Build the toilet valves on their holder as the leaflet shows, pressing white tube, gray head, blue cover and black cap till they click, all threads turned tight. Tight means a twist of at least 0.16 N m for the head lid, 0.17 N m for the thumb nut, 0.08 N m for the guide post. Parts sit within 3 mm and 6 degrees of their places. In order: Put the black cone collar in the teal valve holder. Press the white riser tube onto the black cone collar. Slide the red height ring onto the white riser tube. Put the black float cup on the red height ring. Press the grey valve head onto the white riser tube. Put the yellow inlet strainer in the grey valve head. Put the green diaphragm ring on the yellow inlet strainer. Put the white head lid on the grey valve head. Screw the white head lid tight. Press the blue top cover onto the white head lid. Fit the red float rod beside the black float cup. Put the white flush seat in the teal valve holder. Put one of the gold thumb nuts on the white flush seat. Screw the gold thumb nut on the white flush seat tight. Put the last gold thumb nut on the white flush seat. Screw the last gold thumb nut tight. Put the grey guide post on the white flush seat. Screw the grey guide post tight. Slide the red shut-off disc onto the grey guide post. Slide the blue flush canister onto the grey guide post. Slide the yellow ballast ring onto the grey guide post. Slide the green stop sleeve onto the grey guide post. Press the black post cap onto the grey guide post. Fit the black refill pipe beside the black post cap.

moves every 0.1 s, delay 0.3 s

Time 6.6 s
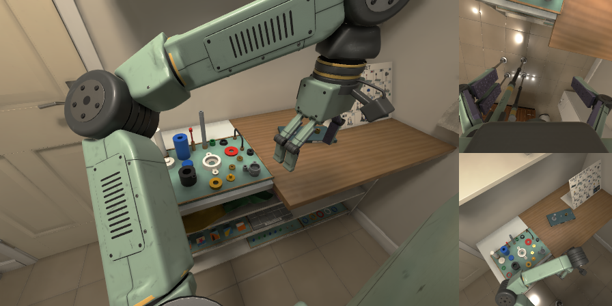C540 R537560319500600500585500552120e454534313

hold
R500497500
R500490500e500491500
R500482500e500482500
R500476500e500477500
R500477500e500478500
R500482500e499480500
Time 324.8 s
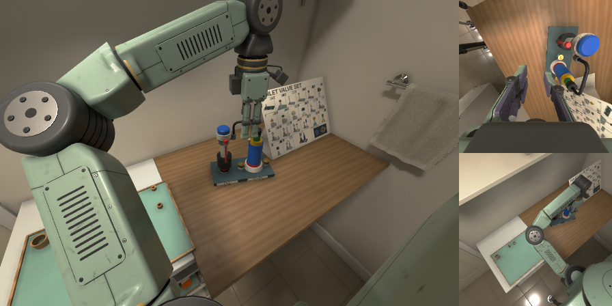C540 R509565352500600500480500598029e439535304

done
